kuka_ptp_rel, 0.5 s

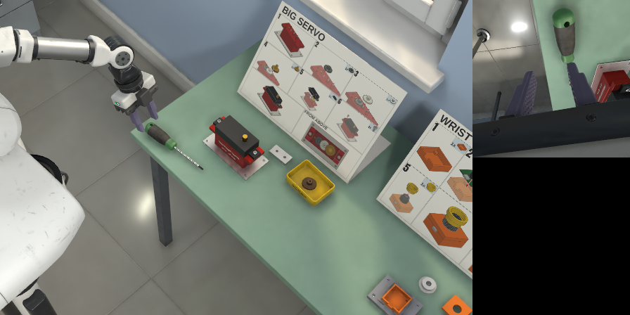R joints -79 111 109 113 57 56 -110, 651 137 106, 3 -33 -94, 100 5 1, 42. Torso joints 585. Camera 7 -647 1494, 43 33 -84, 66 -75 5

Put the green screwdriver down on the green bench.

PTP_REL {A1 -0.26, A2 0.09, A3 -0.34, A4 0.16, A5 -0.04, A6 0.22, A7 -0.06}
